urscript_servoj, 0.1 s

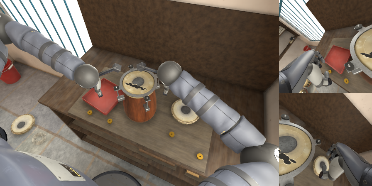R joints 71 39 -72 110 45 -84 65, 566 -124 264, 0 1 -100, 100 2 0, 21, tips 16 21 106, 17 71 107, 6 44 73, -10 40 65, -21 39 59. L joints 103 32 -111 127 69 -103 145, 434 156 260, 0 0 -100, -64 -77 0, 19, tips 16 -23 105, 17 -69 106, 6 -44 73, -10 -40 64, -21 -39 58. Torso joints 750. Base. Camera 143 -209 789, 53 29 -80, 43 -90 -4
servoj([1.2437, 0.6779, -1.2649, 1.9132, 0.7779, -1.4695, 1.1419]) # right
rq_move(198) # right
set_thumb([0.016, 0.021, 0.106]) # right
set_index([0.017, 0.071, 0.107]) # right
set_middle([0.006, 0.044, 0.073]) # right
set_ring([-0.010, 0.040, 0.065]) # right
set_little([-0.021, 0.039, 0.059]) # right
servoj([1.7960, 0.5498, -1.9303, 2.2217, 1.2114, -1.7950, 2.5351]) # left
rq_move(206) # left
set_thumb([0.016, -0.023, 0.105]) # left
set_index([0.017, -0.069, 0.106]) # left
set_middle([0.006, -0.044, 0.073]) # left
set_ring([-0.010, -0.040, 0.064]) # left
set_little([-0.021, -0.039, 0.058]) # left
set_torso([0.750])
set_base([0.000, 0.000, 0.0000])

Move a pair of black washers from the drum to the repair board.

servoj([1.3050, 0.5819, -1.2528, 1.8142, 0.8090, -1.5041, 1.1179]) # right
rq_move(206) # right
set_thumb([0.016, 0.024, 0.106]) # right
set_index([0.017, 0.067, 0.106]) # right
set_middle([0.006, 0.044, 0.072]) # right
set_ring([-0.010, 0.040, 0.064]) # right
set_little([-0.021, 0.039, 0.058]) # right
servoj([1.8545, 0.4566, -1.9018, 2.1418, 1.2903, -1.7797, 2.4941]) # left
rq_move(197) # left
set_thumb([0.017, -0.021, 0.107]) # left
set_index([0.017, -0.072, 0.108]) # left
set_middle([0.006, -0.044, 0.075]) # left
set_ring([-0.010, -0.040, 0.066]) # left
set_little([-0.021, -0.039, 0.059]) # left
set_base([0.000, 0.000, -0.0002])
